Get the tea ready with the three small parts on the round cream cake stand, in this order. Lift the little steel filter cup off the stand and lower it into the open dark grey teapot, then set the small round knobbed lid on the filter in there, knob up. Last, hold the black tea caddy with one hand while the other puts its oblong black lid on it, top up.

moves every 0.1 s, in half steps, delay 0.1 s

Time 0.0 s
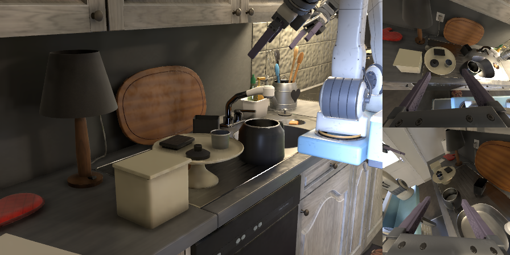C516 R600536651438554443458539582080e654482618 L540527510461567562557465574080e604479532

hold
L499506506497502501500
L495518513493508501500
L491536529487516499500
L484556544479524500500
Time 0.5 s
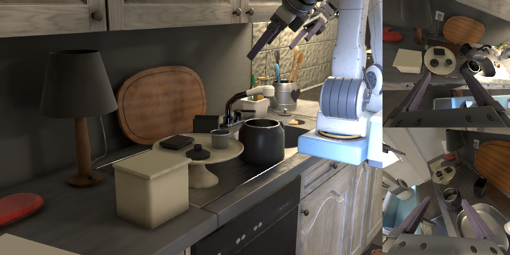C516 R600536651438554443458539582080e654482618 L540529511462569562559467573080e604479532

L481570558473530499500
L478578563470534499500
L477580565469536498500
L477580565469536498500
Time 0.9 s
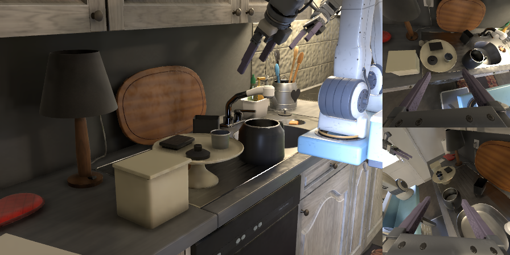C516 R600536651438554443458539582080e654482618 L537540520473578556571477566080e608480533

L477580565469534498500
L476580562470534499500
L476580562469534501500
L476580562469536501500
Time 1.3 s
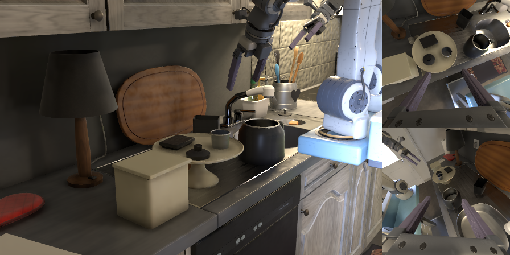C516 R600536650438554443458539582080e654482618 L532556533486589544585488551080e608479528

L475580564469536501500
L474578563470536499500
L474578563470536499500
L474578563470536499500
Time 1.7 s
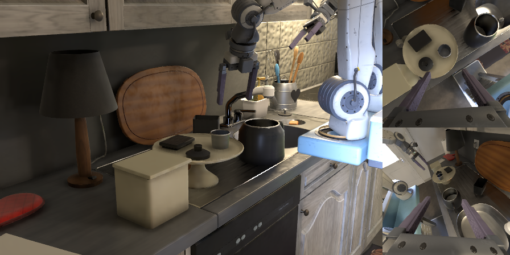C516 R600536651438554443458539582080e654482618 L528568542493595531593495536080e602479525

L475578561470534499500
L474578563470534499500
L473574560470534499500
L475570557472532500500
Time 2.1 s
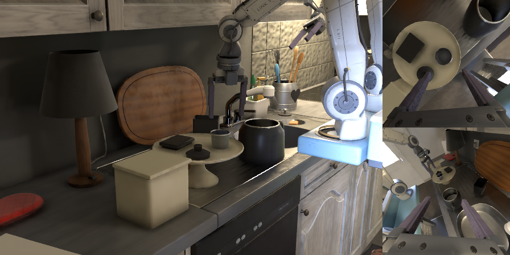C516 R600536650438554443458539582080e654482618 L524581553499599514599499516080e587480527

L479558546478526502500
L486542533484520500500
L492524518
L497512510496506500500
